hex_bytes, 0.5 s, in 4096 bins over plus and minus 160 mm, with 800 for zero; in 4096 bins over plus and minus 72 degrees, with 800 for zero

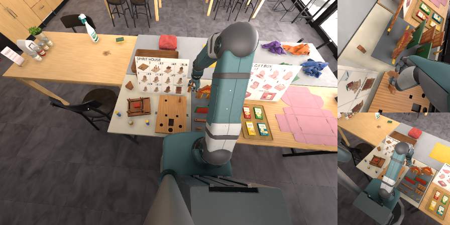R 151 703 549, -56 80 24, 74 60 -30, 9, tips 18 50 119, 23 73 97, 5 75 103. Base. Head 1 65. Camera 856, 0 91 42, 100 0 0

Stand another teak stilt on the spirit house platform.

2417E28E88007296EAFFF800800800800800800800800800800800800800800
